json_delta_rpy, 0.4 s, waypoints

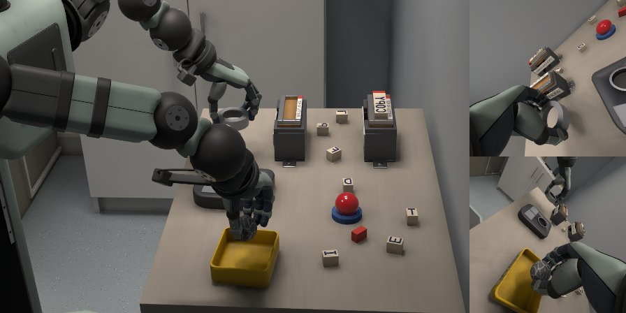R 532 -123 71, -1 1 -100, 2 100 1, 32, tips 13 16 104, 18 61 105, 3 60 105, -10 55 102. L 400 168 84, 0 0 -100, -78 -63 0, 50, tips 12 -6 104, 18 -69 105, 4 -70 105, -11 -64 101. Base. Camera 895 -973 716, -35 79 -50, 93 37 -6

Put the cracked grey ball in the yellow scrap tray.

{"right": {"position": {"x": -2.4, "y": -2.7, "z": -21.6}, "rotation": {"roll": -0.1, "pitch": -0.1, "yaw": 0.0}, "grip": 0.21, "thumb": {"thumb_x": 2.1, "thumb_y": 14.0, "thumb_z": -3.0}, "index": {"index_x": -0.7, "index_y": -10.1, "index_z": -2.0}, "middle": {"middle_x": 0.3, "middle_y": -3.7, "middle_z": -0.7}, "ring": {"ring_x": 0.0, "ring_y": 0.4, "ring_z": 0.0}}, "left": {"position": {"x": 0.0, "y": -0.2, "z": 0.1}, "grip": 0.44, "thumb": {"thumb_x": -0.2, "thumb_y": -19.0, "thumb_z": -2.0}, "index": {"index_x": -0.6, "index_y": 9.9, "index_z": -1.0}, "middle": {"middle_x": 0.6, "middle_y": 6.0, "middle_z": -1.0}, "ring": {"ring_x": 0.7, "ring_y": 1.8, "ring_z": 0.1}}}
